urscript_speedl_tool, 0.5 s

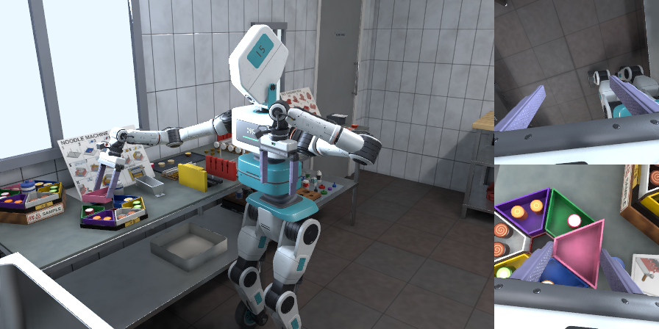R -627 684 1640, -27 91 -33, -77 0 64, 90. L 103 520 1306, 0 100 0, -65 0 76, 128. Base. Camera 1626, 0 32 95, 100 0 0

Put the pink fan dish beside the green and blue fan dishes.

speedl(in_tool([-0.034, 0.000, 0.073, 0.00, 0.00, 0.00]), a=5) # right
rq_move(80) # right
speedl(in_tool([0.000, 0.000, 0.000, 0.00, 0.00, 0.00]), a=5) # left
rq_move(0) # left
set_base([0.000, 0.000, 0.000])
